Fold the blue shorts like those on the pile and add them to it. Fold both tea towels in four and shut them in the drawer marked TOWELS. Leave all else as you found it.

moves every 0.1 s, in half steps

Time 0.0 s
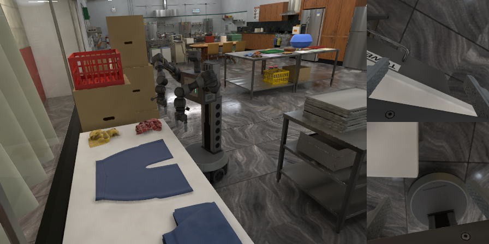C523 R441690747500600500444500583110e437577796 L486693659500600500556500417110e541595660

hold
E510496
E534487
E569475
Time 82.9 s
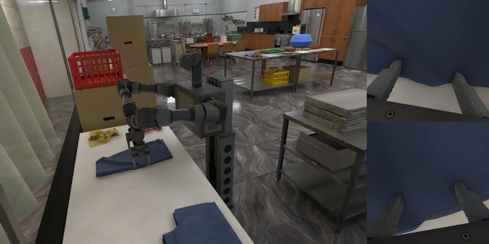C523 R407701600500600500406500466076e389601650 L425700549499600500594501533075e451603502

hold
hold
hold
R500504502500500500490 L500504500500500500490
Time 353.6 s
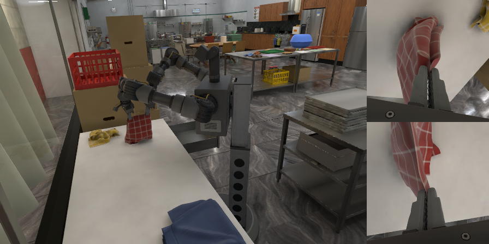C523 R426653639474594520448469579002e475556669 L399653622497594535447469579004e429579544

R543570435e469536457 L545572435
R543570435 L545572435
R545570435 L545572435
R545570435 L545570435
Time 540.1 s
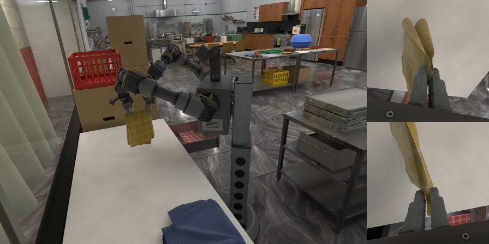C523 R431636616479596516455476586009e477548653 L403636601501596528454476586005e435565529

hold
hold
hold
hold
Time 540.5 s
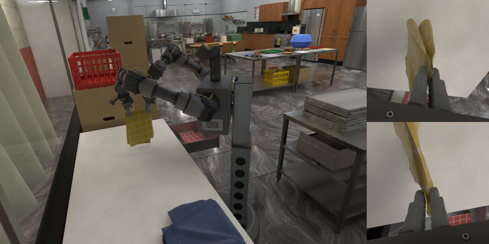C523 R431636616479596516455476586009e477548653 L403636601501596528454476586005e435565529

hold
hold
hold
hold
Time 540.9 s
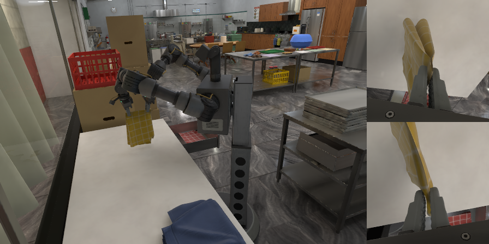C523 R431636616479596516455476586009e477548653 L403636601501596528454476586005e435565529

hold
hold
hold
hold
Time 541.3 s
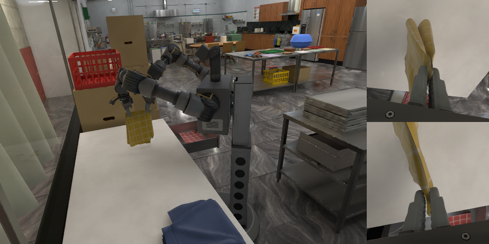C523 R431636616479596516455476586009e477548653 L403636601501596528454476586005e435565529

hold
hold
hold
hold
hold
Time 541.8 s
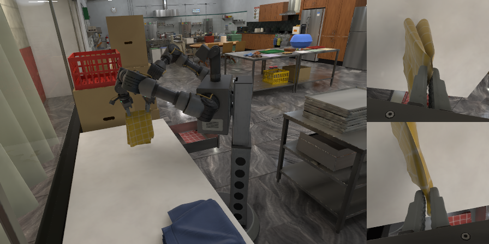C523 R431636616479596516455476586009e477548653 L403636601501596528454476586005e435565529

hold
hold
hold
hold
hold
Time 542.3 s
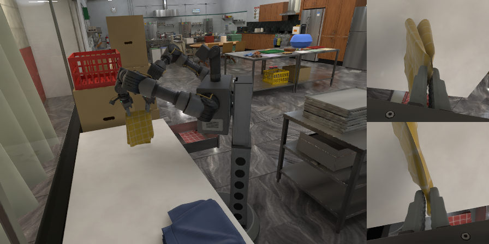C523 R431636616479596516455476586009e477548653 L403636601501596528454476586005e435565529

hold
hold
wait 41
B500500495
B500500486
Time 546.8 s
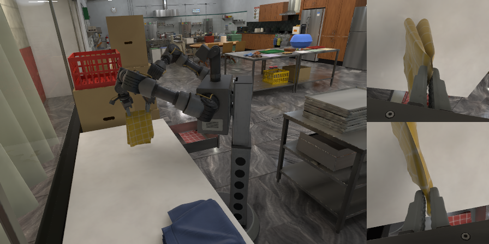C523 R431636617479596517455476586009e477548654 L403636602501596528455476586005e435565529

B500500475
L501500504 B500500464
R501500506 L501500506 B500500453
B500500444
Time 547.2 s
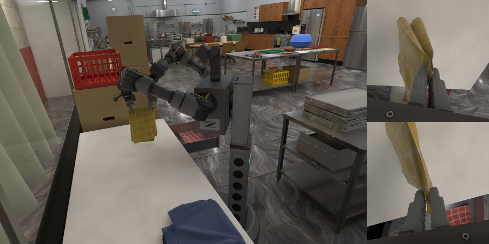C523 R435636630481596519465476590009e484548661 L406636619504596527465476590005e431565541

B500500436
L503498501 B500500429
R503498501 L503498501500502500500 B500500424
B500500420
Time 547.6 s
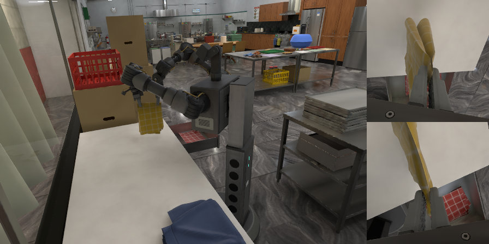C523 R447636654486596522484476596009e501548673 L416636649510596526485476596005e425565566

B500500418
R503500501 L501500502 B500500416
B500500416
B500500417
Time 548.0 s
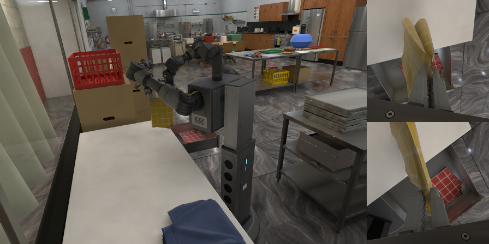C523 R467636678491596525507476597009e524548684 L436636680516596523508476597005e424565597

B501500421
L501498499 B501500427
B500500432
B500500439
